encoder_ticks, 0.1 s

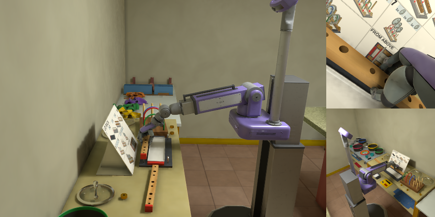R joints -5 78 52 -6 -42 10, 680 59 900, 0 0 -100, 100 -3 0, 26, tips 15 26 121, 24 68 123, 6 67 123, -8 28 65, -17 31 57. Torso joints 707. Base. Camera 635 1809 1659, -3 -96 -29, -100 3 2
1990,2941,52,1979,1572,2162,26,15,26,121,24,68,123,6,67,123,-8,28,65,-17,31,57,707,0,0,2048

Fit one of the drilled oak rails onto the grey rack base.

1988,2922,55,1975,1589,2166,12,17,46,115,23,59,121,5,56,119,-8,28,64,-17,31,57,707,0,0,2048
